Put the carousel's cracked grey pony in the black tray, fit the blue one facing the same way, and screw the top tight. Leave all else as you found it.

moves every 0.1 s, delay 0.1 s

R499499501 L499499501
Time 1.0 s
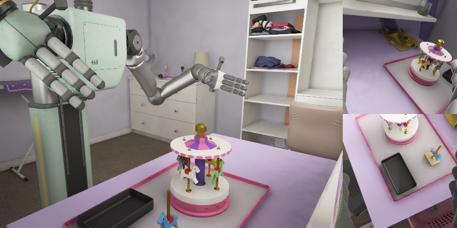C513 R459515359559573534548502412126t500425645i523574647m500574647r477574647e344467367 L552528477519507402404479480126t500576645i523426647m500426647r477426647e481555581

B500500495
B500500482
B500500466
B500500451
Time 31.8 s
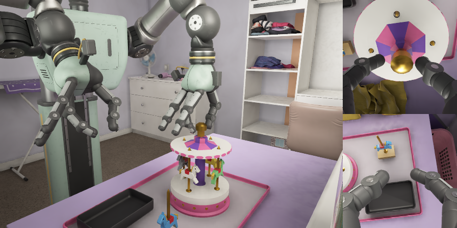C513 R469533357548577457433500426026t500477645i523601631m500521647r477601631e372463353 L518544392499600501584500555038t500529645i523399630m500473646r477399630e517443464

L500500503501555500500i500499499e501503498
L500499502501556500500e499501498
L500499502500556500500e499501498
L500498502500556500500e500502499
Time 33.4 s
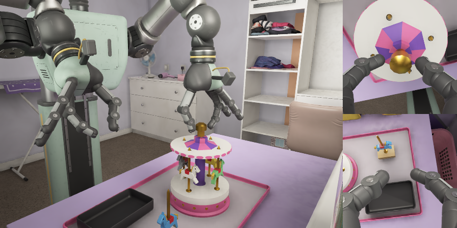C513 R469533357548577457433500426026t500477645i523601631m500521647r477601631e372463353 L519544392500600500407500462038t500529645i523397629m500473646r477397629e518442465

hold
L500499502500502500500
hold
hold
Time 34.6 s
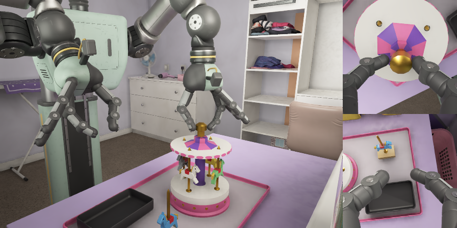C513 R469533357548577457433500426026t500477645i523601631m500521647r477601631e372463353 L519544392500600500401500488026t500523645i523397629m500480646r477397629e517441465

Lt500481492i500506505m500527487r500506505
L500499502500498500500t500478491i500506505m500530485r500506505
L500499502500486500500t500477490i500506505m500530485r500506505
L500499502500471500500t500477490i500506505m500531484r500506505
L500500502499458500500i500507505m500531485r500507505
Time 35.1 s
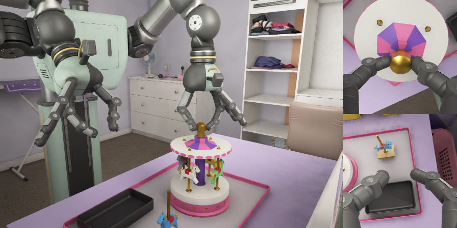C513 R469533356548577457433500426026t500477645i523601631m500521647r477601631e372463353 L519544392500600500402500479022t500522644i523404634m500482645r477403634e517442465

L500500502499449500500i500507504r500507505
L500500503499445501500t500478491i500506504
L499500502500444501500i500506504m500530485r500505503
L499500502500444501500i500507504
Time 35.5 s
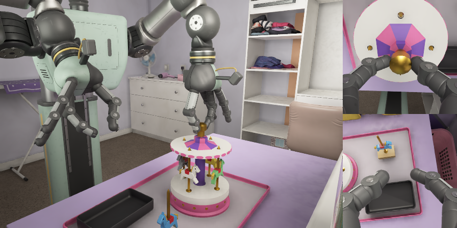C513 R469533357548577457433500426026t500477645i523601631m500521647r477601631e372463353 L519544392500600500440500420021t500521644i523412640m500482645r477411640e522447465

L499500502499444500500i500504502e506512498
L499500502499445500500r500503501e502505499
L498500502499445500500i500502501m500530486r500503501e499501498
L498500501499444500500i500503501r500503502e499502498
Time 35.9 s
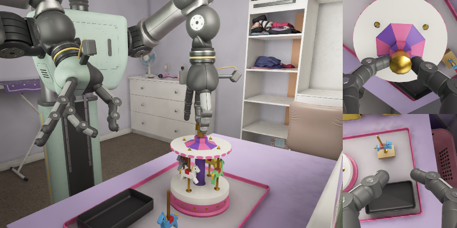C513 R469533357548577457433500426026t500477645i523601631m500521647r477601631e372463353 L519544392500600500518500402021t500521644i523417643m500482645r477415642e524451465

L499500501499444501500r500505502e499501498
L499500501499445501500e499502498
L499500501499445500500t500479491i500503501m500529486r500502501e499502497
L499500500499445500500i500502501r500502501e499502497
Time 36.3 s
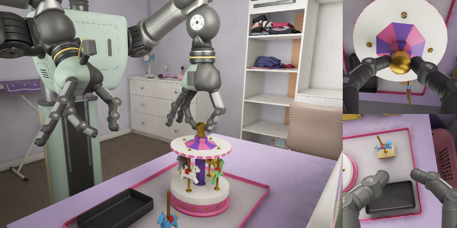C513 R469533357548577457433500426026t500477645i523601631m500521647r477601631e372463353 L518544392500600500585500448021t500521644i523420644m500482645r477421644e524451465

L499500500499444500500e499503497
L500500500499444500500e499502498
L500500500499444500500e499502498
L500500500499444500500e499502498
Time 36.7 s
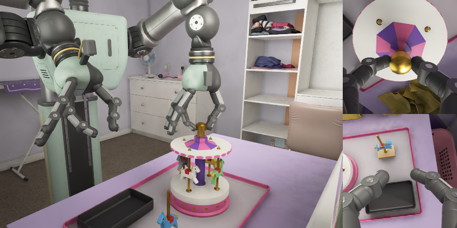C513 R469533357548577457433500426026t500477645i523601631m500521647r477601631e372463353 L518544392500600500596500528021t500521644i523422645m500482645r477422645e524451465

L500500500499445500500e499501498
L501500500499445500500e498500498
L501500500499444500500e498500498
L501499501499444500500e498500498
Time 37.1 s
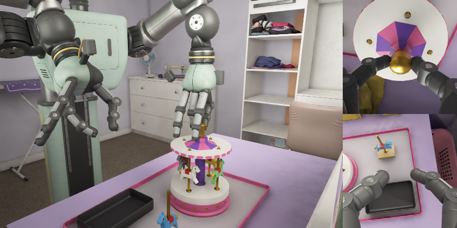C513 R469533357548577457433500426026t500477645i523601631m500521647r477601631e372463353 L518544392500600500544500590021t500521644i523422645m500482645r477422645e524451464

L501500501499445501500e500502498
L501500501499444501500
L501500501499447500500t500483494m500523490e501505498
L501500502500465500500t500494498m500508497
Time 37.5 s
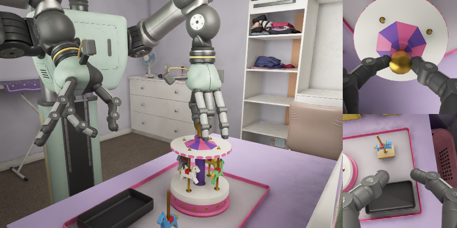C513 R469533357548577457433500426026t500477645i523601631m500521647r477601631e372463353 L518544392500600500463500593021t500521644i523422645m500482645r477422645e524452464

L501500502500486500500t500501500m500500501
L501500501500500500500m500499500
L500500501500507500500t500501500
L500500501500518500500m500499500
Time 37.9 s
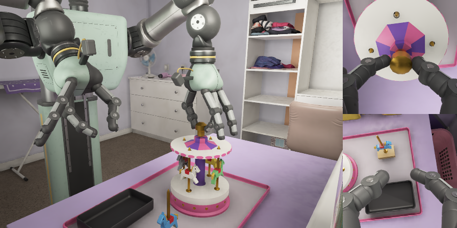C513 R469533357548577457433500426026t500477645i523601631m500521647r477601631e372463353 L519544392500600500437500578025t500523644i523422645m500481646r477422645e524452464

L500499501500531500500t500502500m500497500e494492499
L499499501500543500500t500505500i500492496m500494500r500492496
L499498501500551499500t500506500i500486492r500486492
L500498501500555499500t500504500i500483490m500495501r500481488e490487499
